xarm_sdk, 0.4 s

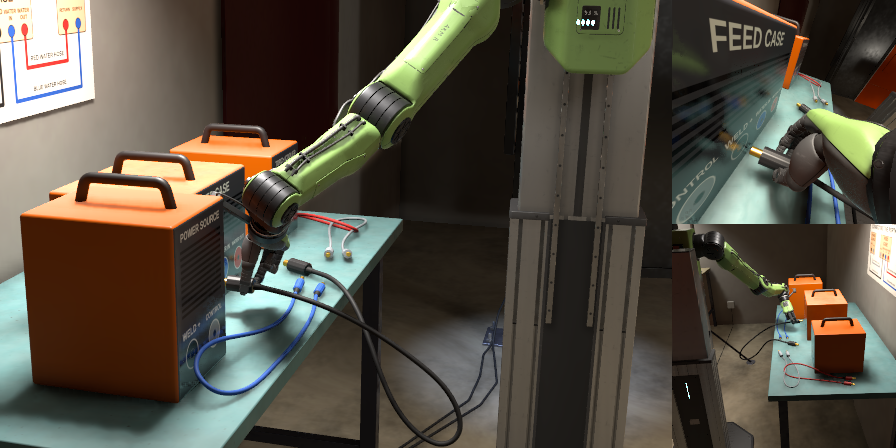R 356 -555 57, -4 -31 -95, -100 4 3, 20, tips 14 28 124, 24 63 125, 5 63 125, -10 43 56. Base. Camera 1846 -120 588, -95 -18 -27, -19 98 1
arm.set_servo_cartesian([355.8, -554.6, 56.6, 178.1, -18.1, -91.7])
arm.set_gripper_position(175)
arm.move_thumb(14.0, 28.1, 123.9)
arm.move_index(23.6, 62.8, 125.3)
arm.move_middle(5.1, 62.9, 125.0)
arm.move_ring(-10.1, 43.4, 55.8)
base.move(0.0, 0.0, 0.0)

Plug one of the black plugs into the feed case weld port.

arm.set_servo_cartesian([358.9, -552.4, 59.7, 177.9, -17.3, -93.4])
arm.set_gripper_position(45)
arm.move_thumb(19.4, 65.7, 107.0)
arm.move_index(20.6, 42.7, 117.3)
arm.move_middle(5.0, 45.1, 116.1)
arm.move_ring(-10.1, 43.5, 55.8)
base.move(-0.1, 0.0, 0.0)
